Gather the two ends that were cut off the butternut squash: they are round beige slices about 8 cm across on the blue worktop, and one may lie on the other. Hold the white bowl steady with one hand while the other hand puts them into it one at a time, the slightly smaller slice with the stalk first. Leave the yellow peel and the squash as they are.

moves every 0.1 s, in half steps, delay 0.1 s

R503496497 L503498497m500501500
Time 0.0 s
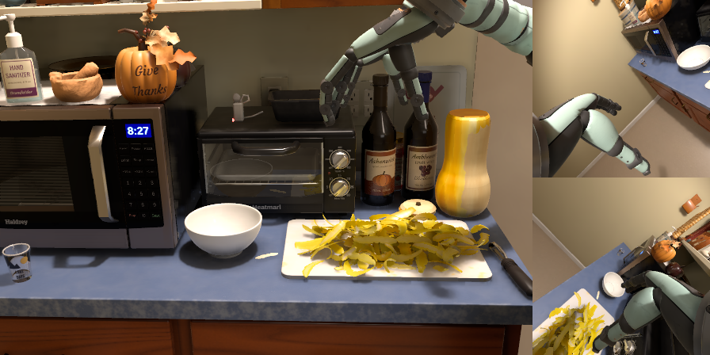C521 R545560491500600500400500508080t513490603i518589604m503590605e630544518 L531543408500600500600500492081t513510603i518411604m503411605e555499330

R499496498500502500500t500506501i500494501m500494500 L501498498501502502500t500494501i500506501m500506500
R492498498501504502500t500511501i500489501m500488500 L498500501505508505500t500489501i500511501m500512500
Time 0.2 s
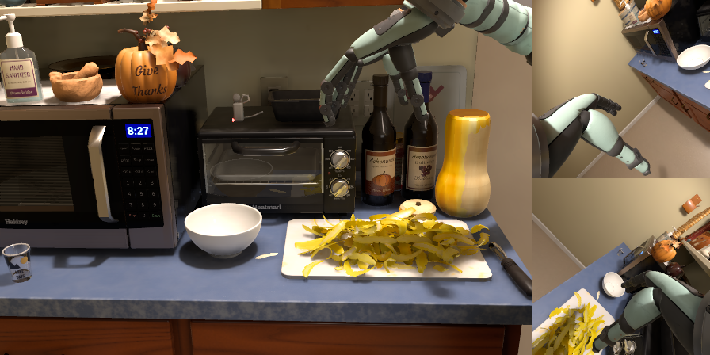C521 R544559491500600500400500508080t513490603i518589604m503589605e629544518 L531543408500600500600500492081t513510603i518411604m503411605e555499330

R482498497501508502500t500511501i500488501m500488500 L493502504506514510500t500489501i500512501m500512500
R472498497501512502500t500512500i500489500m500488500 L488506505509520513500t500488500i500511500m500512500
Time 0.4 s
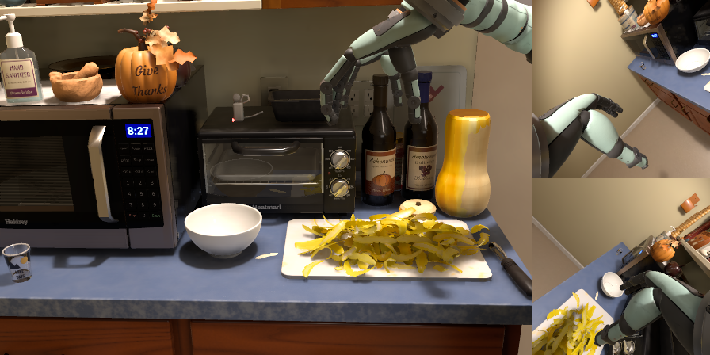C521 R543560491499600500401499511071t513497605i518580606m503582605e629543518 L530543408497600502599503488071t513503605i518420606m503419605e555500329

R464500497503514505500t500511500i500489500m500488500 L483508508512524516500t500489500i500511500m500512500
R455500496504518507500t500512500i500489500m500488500 L481510508514526518500t500489500i500510500m500511500
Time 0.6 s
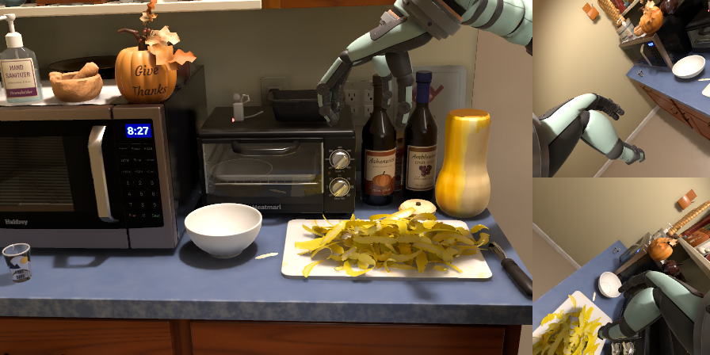C521 R539560491499600501401498516058t513504605i518574606m503575605e628538517 L528544410492599506597509480058t513496605i518426606m503426605e552503327

R449500499504520507500t500512500i500489500m500488500 L481512509514526518500t500495500i500502500m500502500
R449500499504520507500t500504500i500499500m500499500 L483510510514526518500t501485498i500508499m500504499
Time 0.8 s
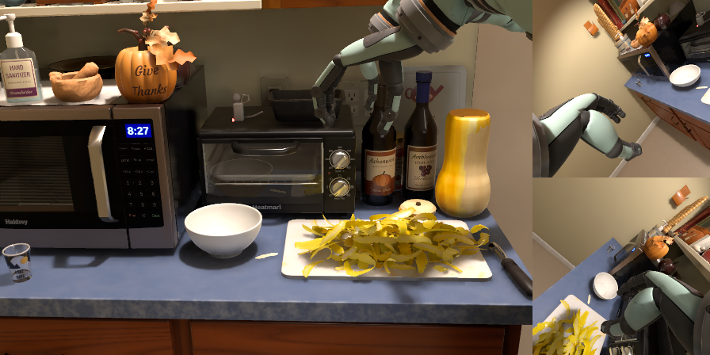C521 R533560491496600503403496523044t513510605i518567606m503567605e626531515 L525545411486598512594517471045t513490605i518432606m504432605e549508324

R449500499504522509500t501513498i500493499m500496499 L483508510514526518500t500498500i500502500m500502500
R449500499504522509500t500502500i500497500m500497500 L483510510514526518500t500492499i500507499m500505499
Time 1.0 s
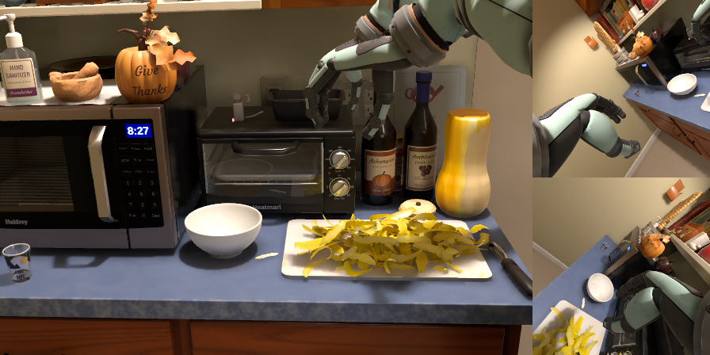C521 R527561491494600505405493531038t513514605i518565606m503565605e623520510 L523547413480596519589525462038t513484604i518435605m504433605e547513321

R449500499502522509500i500498500m500499500 L483510508514528518500t499504500i500499500m500501500
R447502498502522509500t500509498i500492498m500495499 L483510508514528518500
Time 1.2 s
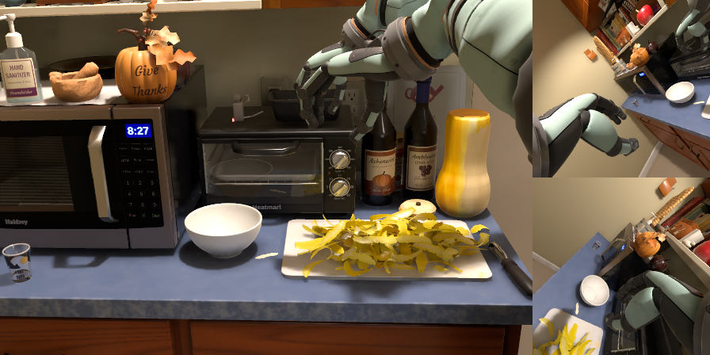C521 R521561491492599506408490538030t513519604i518561605m503562605e618512505 L520548414476594526583533455034t513483604i518437605m504435605e544518318

R447502496504522507500t500499500i500499500m500499500e439472457 L481510509514526518500
R447500496504520507500t500506499i500495499m500497500e438492467 L481512509514526518500
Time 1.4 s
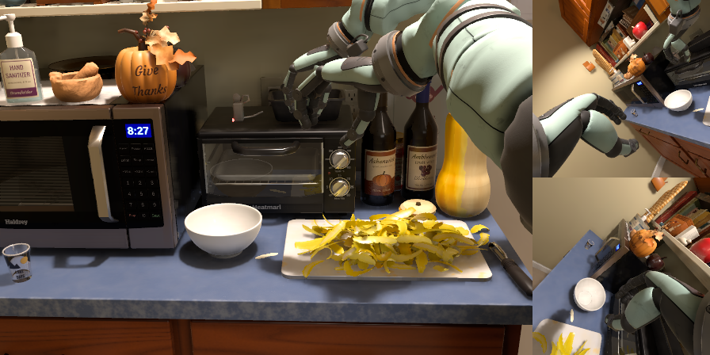C521 R515562492490599508412487546025t513522604i518558605m503561605e612506499 L518549416473590533575541448038t513486604i518435605m504435605e542525315

R447500498504520509500t500495501i500503501m500500501e439502471 L481512509512526518500
R447502498504522509500e439508473 L480510511514526518500
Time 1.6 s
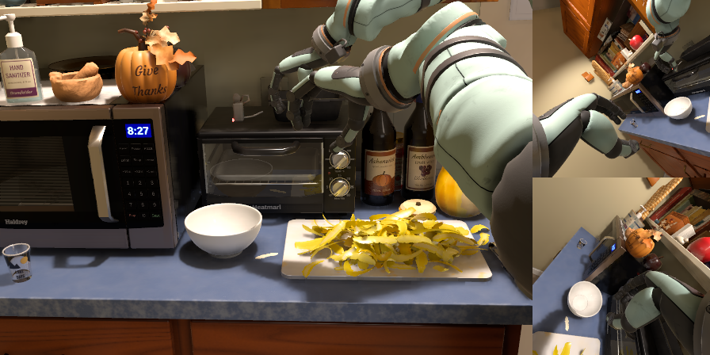C521 R509562491488599510416485552024t513522604i518557605m503560605e606505495 L515551417470587540566549443039t512486604i518435605m504435605e540531313

R449500499504522507500m500501500e439510471 L482510512514528518500
R449500497504520507500e441524480 L483512510514528518500
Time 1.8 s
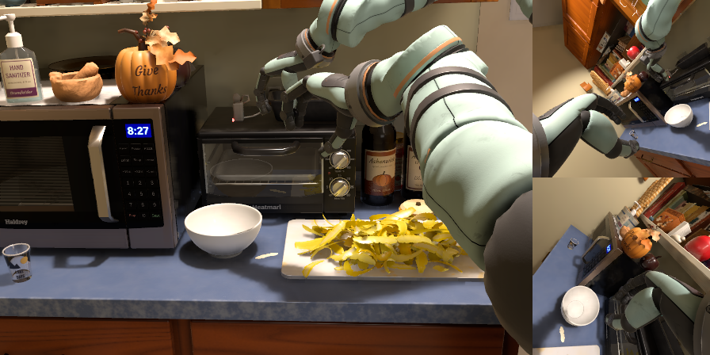C521 R502563492486598513422482559028t513519604i518559605m503560606e599506492 L513552419469583547557556439039t512487604i518435605m504435605e539537311

R454500494504518507500i500501500e447544498 L481510508514526518500
R462500496502516507500e454558511 L481510508512524518500
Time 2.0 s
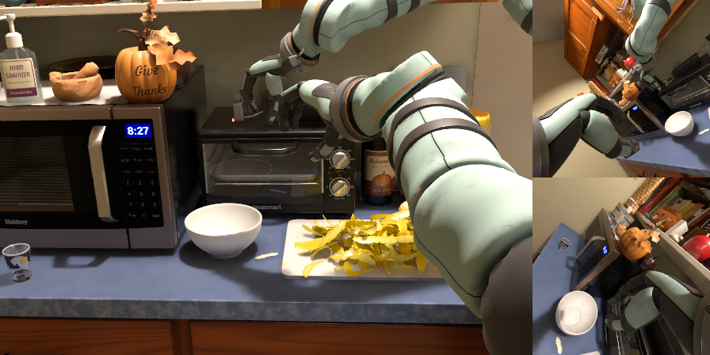C521 R496563491485598515427479565030t513518604i518560605m503561605e593508489 L511554421469578554546562437039t512487604i518435605m504435605e539543309

R475500500500512506500e465556514 L485508509511520513500
R487500503501508504500e476548512 L492504506508514508500
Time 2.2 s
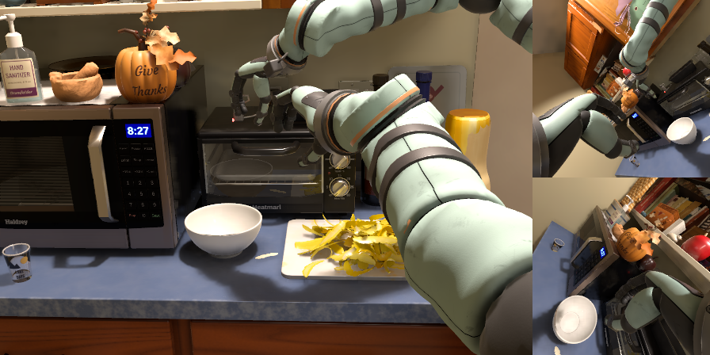C521 R492563491485597516431477569030t513518604i518561605m503561605e587514490 L508555422469574560536568436039t512487604i518435605m504435605e539547308

R496496501e486530507 L497500503505508505500
R500496500
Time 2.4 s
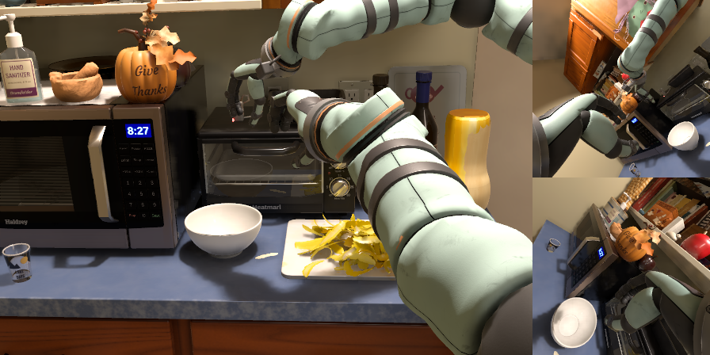C521 R490564492484597517433477571030t513518604i518561605m503561605e585519492 L507555423470571563531570436039t512487604i518435605m504435605e539549307

hold
hold
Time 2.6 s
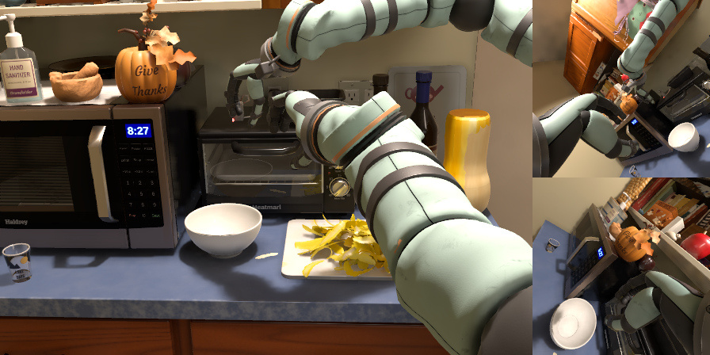C521 R490564492484597517433476570030t513518604i518561605m503561605e585521493 L507555423470571564530571436039t512487604i518435605m504435605e539549307

hold
hold
hold
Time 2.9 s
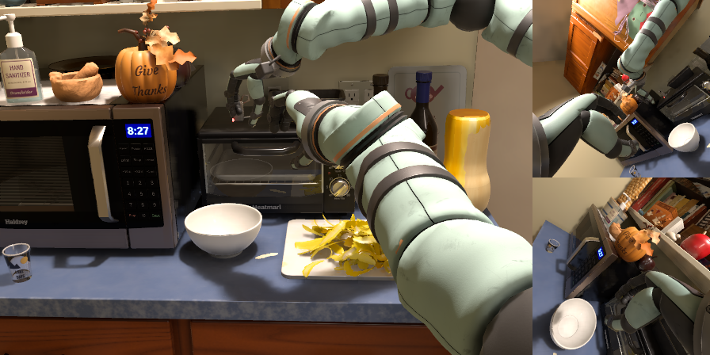C521 R490564492484597517433476570030t513518604i518561605m503561605e585521492 L507555423470571564530571436039t512487604i518435605m504435605e539549307

L505496497
hold
hold
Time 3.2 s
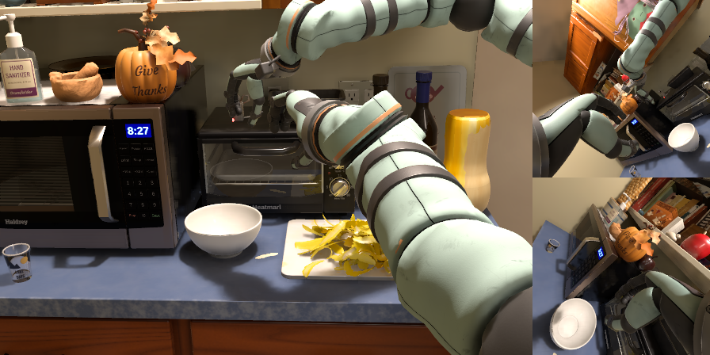C521 R490564492484597517433476570030t513518604i518561605m503561605e585521492 L507555423470571564530571436039t512487604i518435605m504435605e539549307

hold
R503498497
R501506496e492512498 L502506499e498518501
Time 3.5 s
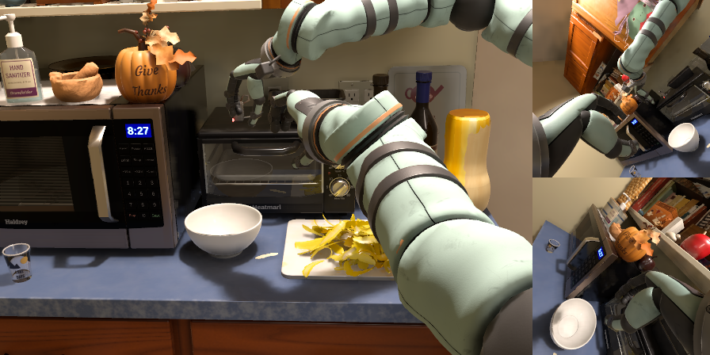C521 R490564492483597517433476570030t513518604i518561605m503561605e585521492 L507555423470571564530571436039t512487604i518435605m504435605e539549307

R499520498e490522497 L501520498e495540503
R499532498e489526493 L499532498e491554502
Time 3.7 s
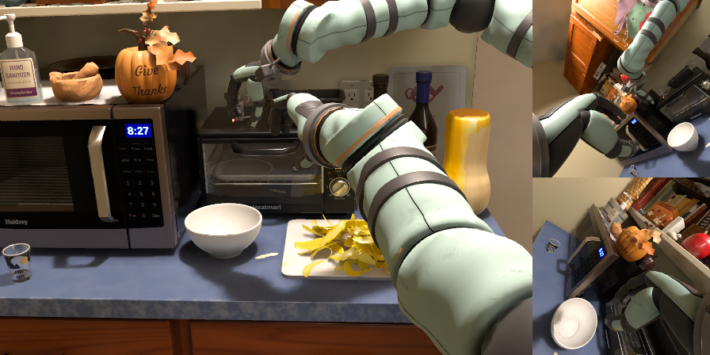C521 R490565492483597517433476570030t513518604i518561605m503561605e584522493 L507557423470571564530571436039t512487604i518435605m504435605e539551307

R499538498500502500500e492524492 L499540498e489562501
R501548498e491520487 L501548498501500498500e489570501
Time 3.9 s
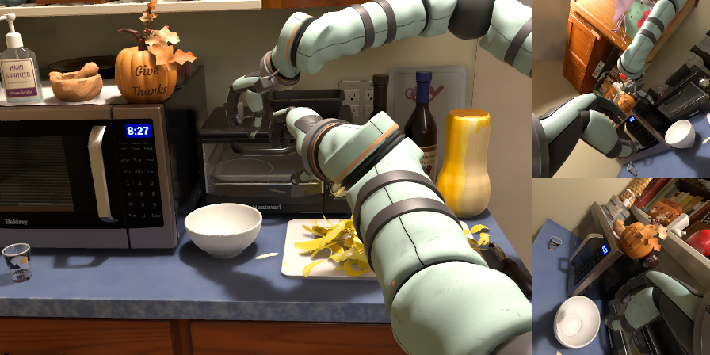C521 R490572492484597517433476571030t513518604i518561605m503561605e583526492 L507563423470571564531570436039t512487604i518435605m504435605e537561308

R501548496e493518488 L502546499e489568501
R502540499e492524492 L503542497e489562501
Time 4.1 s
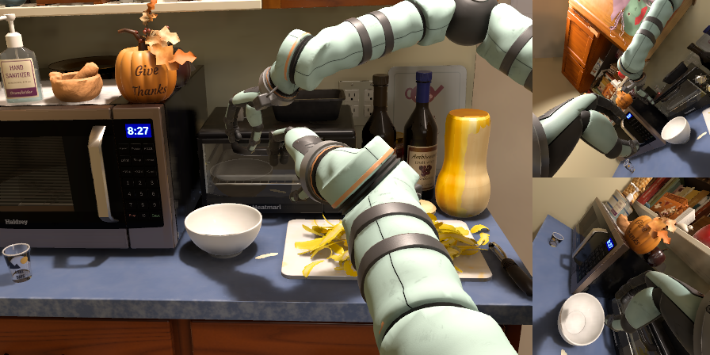C521 R489577492484597517434476571030t513518604i518561605m503561605e583526491 L507568423471571564531570436039t512487604i518435605m504435605e537565308

R504534499501500498500e493528496 L503536497e489556501
R502532499e493528496 L502534499e487550503
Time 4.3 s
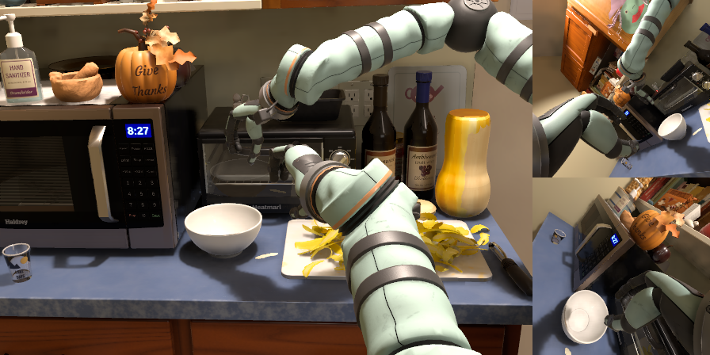C521 R489581492484597517434476571030t513518604i518561605m503561605e583529491 L507573423471571564531570436039t512487604i518435605m504435605e535572308

R503534497e493530496 L502534499e487552503
R502538499e493530496 L502536499e487556503
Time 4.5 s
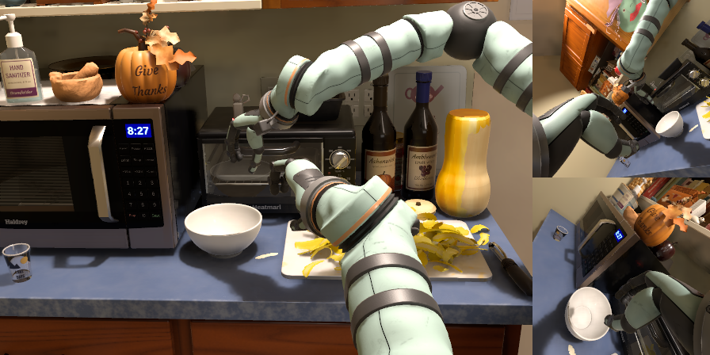C521 R489587492485597517433477571030t513518604i518561605m503561605e582534491 L507578423471571564531570436039t512487604i518435605m504435605e533581308

R501538498e493530496 L502538499e487556503
R501532496e492532498 L502534499e485552502
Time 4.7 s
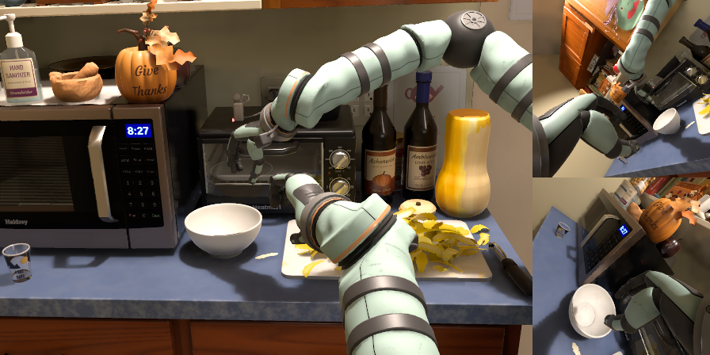C521 R489591492484597517433477571030t513518604i518561605m503561605e582535490 L507582423471571564531570436039t512487604i518435605m504435605e532584308

R505536497e494532498 L502536499e484556504
R504536499e494534498 L502536499e484556504
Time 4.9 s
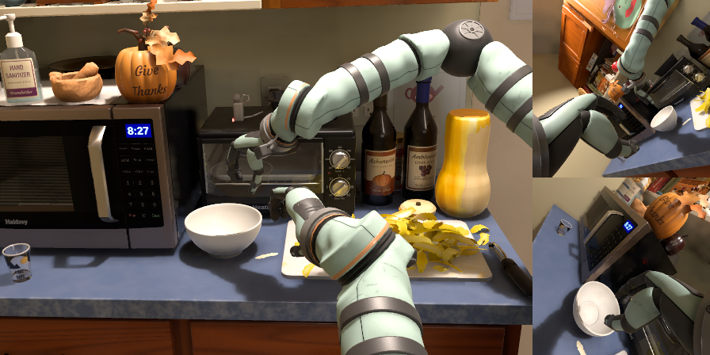C521 R489595491484597517433477571030t513518604i518561605m503561605e582539491 L506586423471571564531570436039t512487604i518435605m504435605e531590309

R502534499e492534498 L502536499e484556504
R502532499e492534498 L503534497e484556504
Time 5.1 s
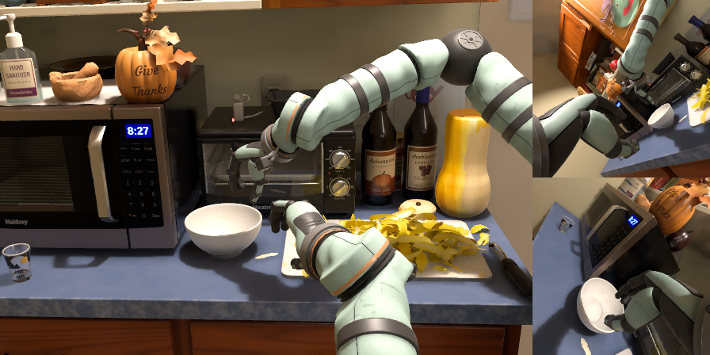C521 R489601492485597517433477571030t513518604i518561605m503561605e581544491 L506592423471571564531570436039t512487604i518435605m504435605e528600309

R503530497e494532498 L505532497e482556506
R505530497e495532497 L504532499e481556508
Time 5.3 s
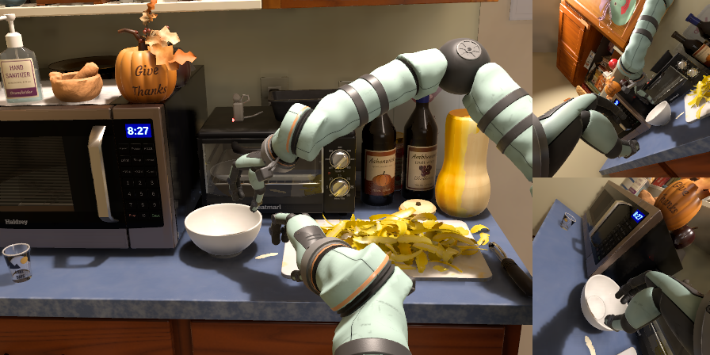C521 R489604492484597517433477571030t513518604i518561605m503561605e581546491 L507595423471571564531570436039t512487604i518435605m504435605e527603310

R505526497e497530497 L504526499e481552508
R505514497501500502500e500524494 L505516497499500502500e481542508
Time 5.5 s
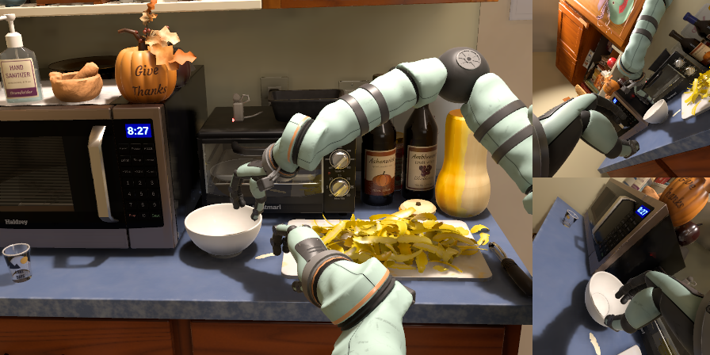C521 R489608492484597517433477571030t513518604i518561605m503561605e582552491 L507600423471571564531570436039t512487604i518435605m504435605e524612311

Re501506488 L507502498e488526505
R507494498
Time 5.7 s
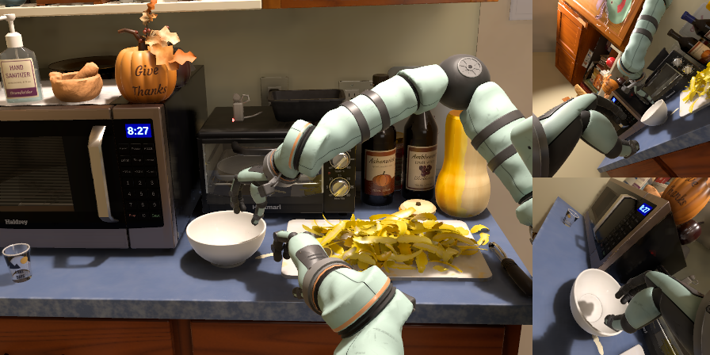C521 R489609492483597518434476571030t513518604i518561605m503561605e583553491 L507600423470571564531570436039t512487604i518435605m504435605e522615312

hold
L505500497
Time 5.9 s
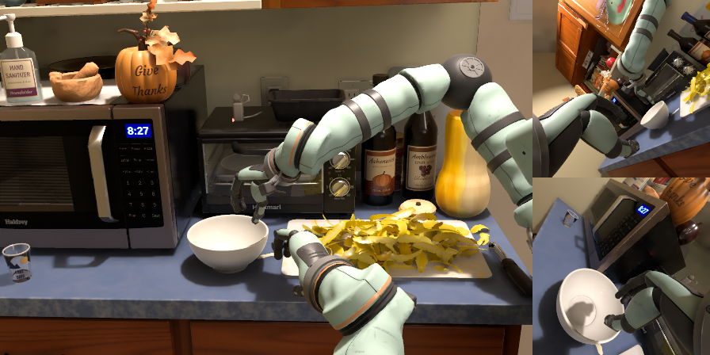C521 R490608491483597518434476571030t513518604i518561605m503561605e583552491 L507600423470571564530570436039t512487604i518435605m504435605e522614312

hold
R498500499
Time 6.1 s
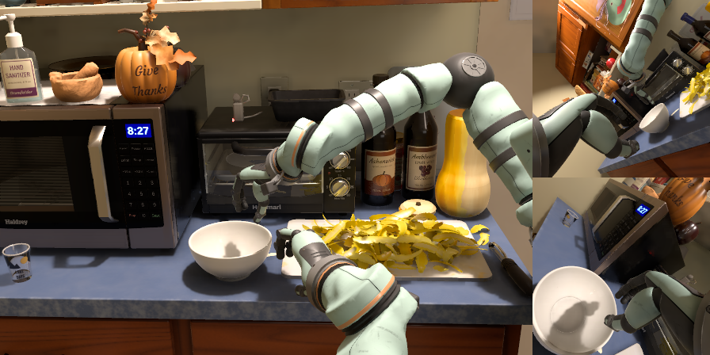C521 R490608492483597518434476571030t513518604i518561605m503561605e583552490 L508600423470571564530570436039t512487604i518435605m504435605e523614312

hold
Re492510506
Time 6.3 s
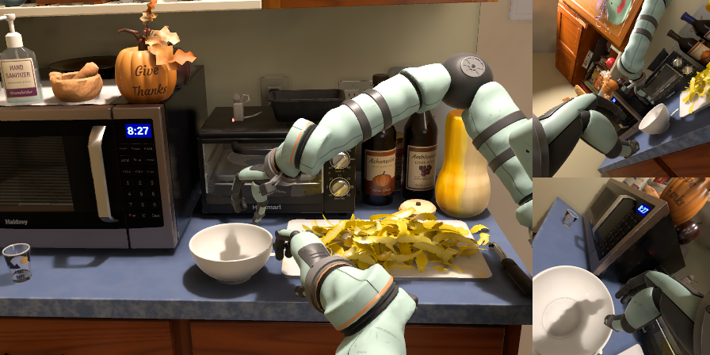C521 R490608492483597518434476571030t513518604i518561605m503561605e583552490 L507600423470571564531570436039t512487604i518435605m504435605e523615312

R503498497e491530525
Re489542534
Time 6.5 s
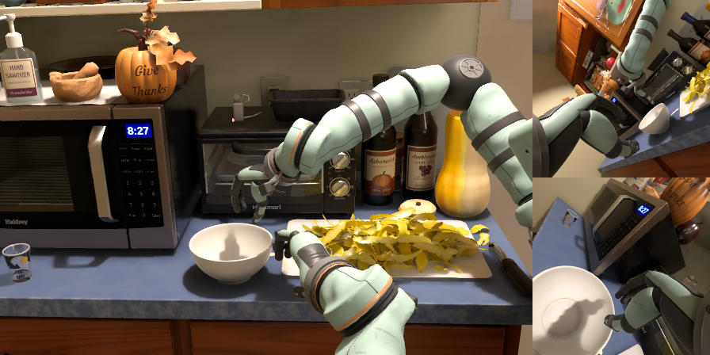C521 R490608491483597518434476571030t513518604i518561605m503561605e583553491 L507600423470571564531570436039t512487604i518435605m504435605e523615312

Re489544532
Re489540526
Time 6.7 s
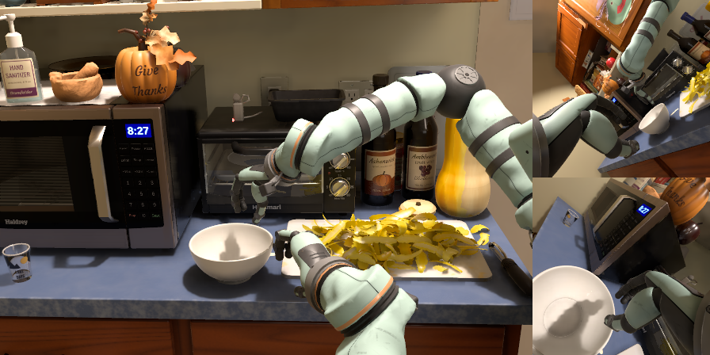C521 R490608491483597518434476571030t513518604i518561605m503561605e582558495 L507600423470571564531570436039t512487604i518435605m504435605e522615312

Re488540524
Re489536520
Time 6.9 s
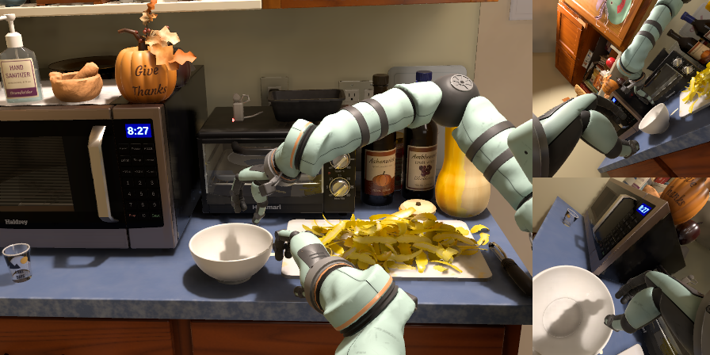C521 R490609492484597518434476571030t513518604i518561605m503561605e581562499 L507600423470571564531570436039t512487604i518435605m504435605e522615312

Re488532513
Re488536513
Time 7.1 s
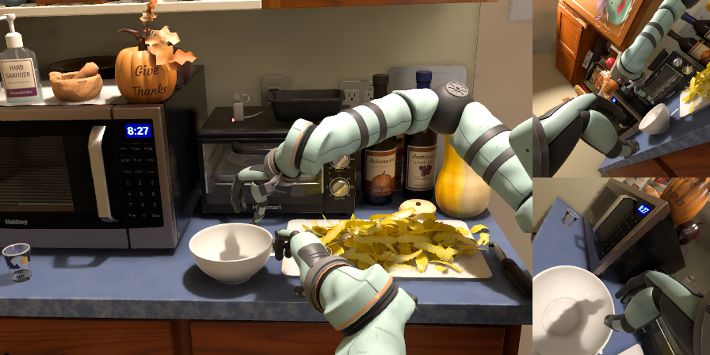C521 R490609492484597518434476571030t513518604i518561605m503561605e580568502 L508600423470571564531570436039t512487604i518435605m504435605e523615312

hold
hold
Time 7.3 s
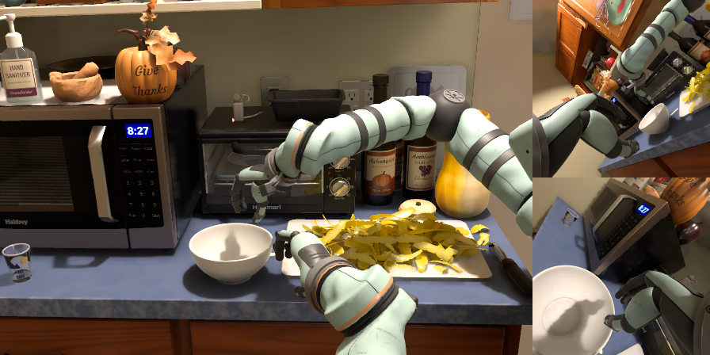C521 R490609492484597518434476571030t513518604i518561605m503561605e580571503 L507600423470571564531570436039t512487604i518435605m504435605e522615312

hold
R519488499498502499500t500499500i500501500m500501500 Lt500499500i500501500
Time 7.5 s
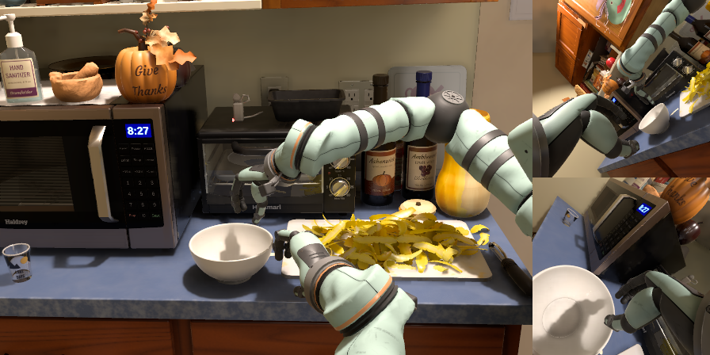C521 R490609492484597518434476571030t513518604i518561605m503561605e580571503 L507600423470571564531570436039t512487604i518435605m504435605e522615312

R536480503496504499500t500494500i500507500m500507500 L502498499i500501500
R558472509497508497500t500488500i500512500m500512500 L501498504t501492500i500505500m500502500
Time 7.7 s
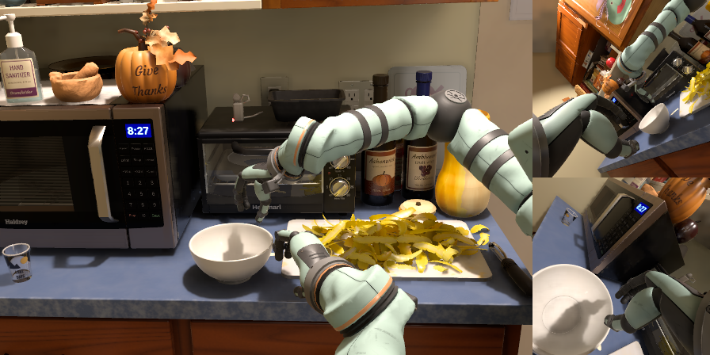C521 R493607492484597517434477572031t513517604i518561605m503561605e581571504 L507600423470571564531570436039t512486604i518435605m504435605e522615312

R579468513495512495500t500484500i500516500m500516500 L498500514496500499500t500499500i500502500
R592470518495516495500t500482500i500517500m500517500 L496500524492500498500t500497500i500502500m500501500
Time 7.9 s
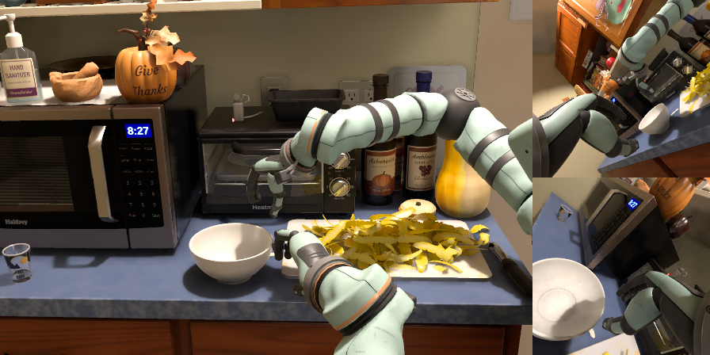C521 R500604493486598516437478574046t513510605i518569606m503569605e585570506 L507600424470572563531570435034t513483604i518438605m504436605e522615313

R598474522493516494500t500484499i500517499m500518500 L494500531491500496500t501487497i500509498m500505499
R601482525493514494500t500487499 L487502542489500495500t500501500i500501500m500501500
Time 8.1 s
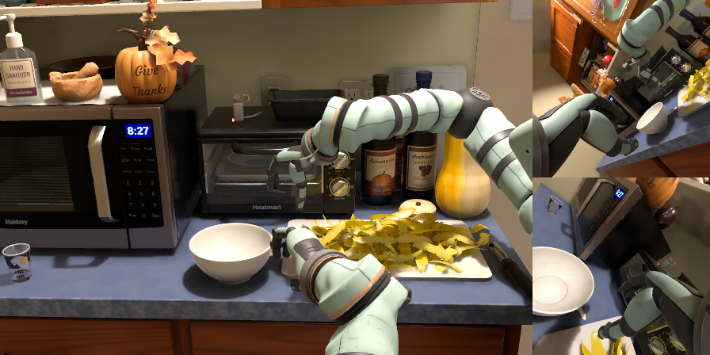C521 R510602496488598515441481578068t513499605i518581606m503580606e592571509 L506601427471574561531567433033t513483604i518438605m504436605e522613315

R601490527493514494500 L485502550487500494500t500492499i500506499m500503500
R602496529493516494500 L485502556486500492500t499505502i500496501m500501501
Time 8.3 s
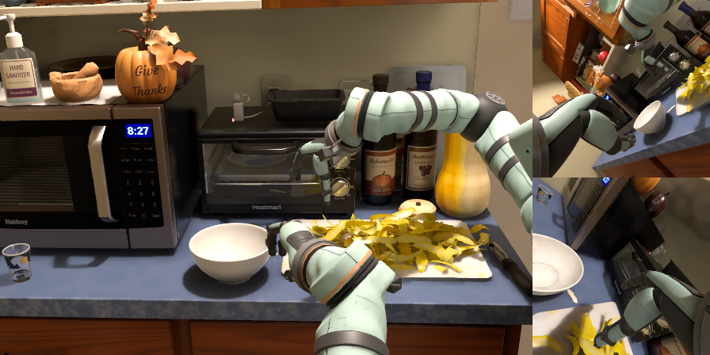C521 R521600499490599513445484582080t513492604i518588605m503589606e600574513 L504601432473578557533563430025t513478603i518442605m504439604e521610320

R600498531493516494500 L485502558486500492500m500501501
R598498534493516494500e567538514 L483504556485500494500t500505501
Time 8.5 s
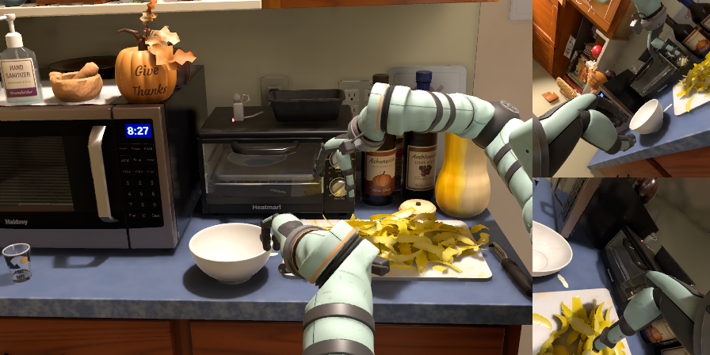C521 R532600503492599510449487585080t513490603i518589604m503590605e607579516 L503602439476582553535558426025t513478604i518442605m504439605e520606327

R597500538493518494500e571532506 L483504556487500494500
R596502542493520494500e577528500 L483506556489500495500
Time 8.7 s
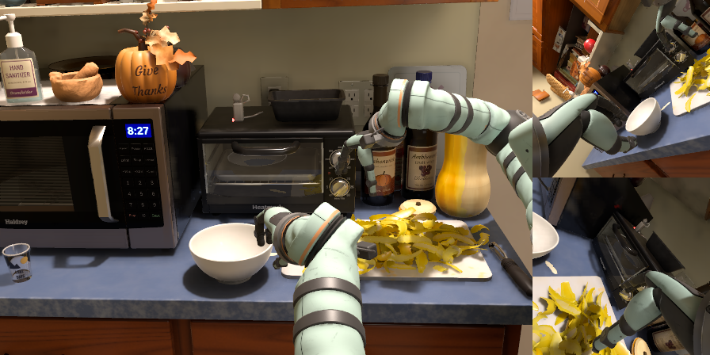C521 R543600507494599508455490588080t513490603i518589604m503590605e615584518 L500603445478585548536552423029t513481605i518439605m504439605e520602334

R593504545493520494500e578526494 L481510555490500497500
R589506553493522494500e578520488 L480510553492500498500
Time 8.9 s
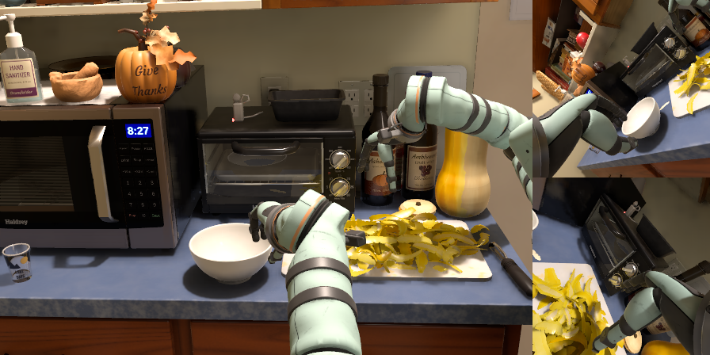C521 R553601512496600506461493592080t513489603i518589604m503590605e624588518 L498605452480588544537548421030t513482605i518439605m504439606e521599341

R588508557493524496500e580514480 L481510549494500498500
R582510557495524497500e570518479 L485512540
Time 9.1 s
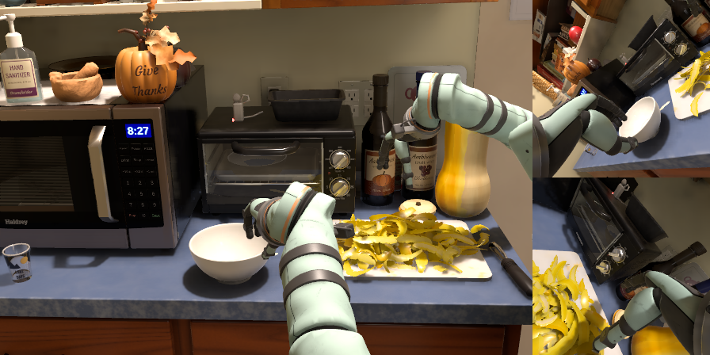C521 R565603520498600502471497596080t513489603i518589604m503590605e638592515 L495607459481589541537545419030t513482605i518439605m504439606e524597351

R572508554497524497500e550526484 L487510532500498500500
R555506542497518497500 L490506522
